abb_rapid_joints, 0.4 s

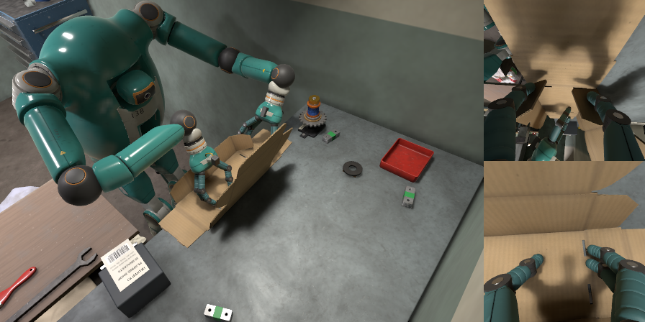R joints 72 46 -67 111 -136 94 1, 503 -143 872, 46 -18 -87, -25 -97 7, 65, tips 0 -41 146, 12 42 147, -12 41 146. L joints 63 28 -26 68 -99 93 23, 534 56 893, -14 -59 -79, 97 -23 -1, 92, tips 0 45 152, 12 -53 151, -12 -75 144. Torso joints 473. Base. Camera 896 -593 1614, -38 57 -72, 88 46 -10
T_ROB_R: MoveAbsJ [72.3,45.7,-67.5,111.1,-136.1,94.1,1.3], vmax, fine, tool0;
T_ROB_R: g_MoveTo 65.2;
T_ROB_R: Set_thumb [0.0,-40.9,145.6];
T_ROB_R: Set_index [11.5,42.4,146.5];
T_ROB_R: Set_middle [-11.5,40.5,146.1];
T_ROB_L: MoveAbsJ [62.7,27.9,-26.0,68.5,-98.9,93.0,22.8], vmax, fine, tool0;
T_ROB_L: g_MoveTo 92.3;
T_ROB_L: Set_thumb [0.0,45.1,151.7];
T_ROB_L: Set_index [11.5,-53.3,151.1];
T_ROB_L: Set_middle [-11.5,-75.2,143.6];
Set_torso [473.0];
Set_base [0.0,0.0,0.0];

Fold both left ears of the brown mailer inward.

T_ROB_R: MoveAbsJ [72.4,44.9,-68.3,109.9,-136.1,94.4,0.9], vmax, fine, tool0;
T_ROB_R: g_MoveTo 79.5;
T_ROB_R: Set_thumb [0.0,-54.6,145.3];
T_ROB_R: Set_index [11.5,42.6,146.5];
T_ROB_R: Set_middle [-11.5,43.3,146.1];
T_ROB_L: MoveAbsJ [62.3,25.1,-26.0,68.7,-97.9,90.6,23.8], vmax, fine, tool0;
T_ROB_L: g_MoveTo 50.6;
T_ROB_L: Set_thumb [0.0,24.9,144.2];
T_ROB_L: Set_index [11.5,-31.8,147.3];
T_ROB_L: Set_middle [-11.5,-48.7,150.6];
Set_torso [472.2];
Set_base [0.1,0.0,0.0];
